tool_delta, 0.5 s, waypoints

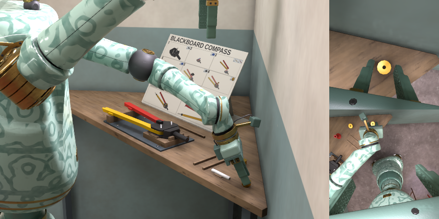R 100 218 1172, 0 100 0, 8 0 -100, 110. L 221 631 1220, 43 90 -2, -10 2 -99, 36. Base. Camera 662, 0 34 94, 100 0 0

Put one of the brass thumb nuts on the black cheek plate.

R500500500 L495501508 B500500500
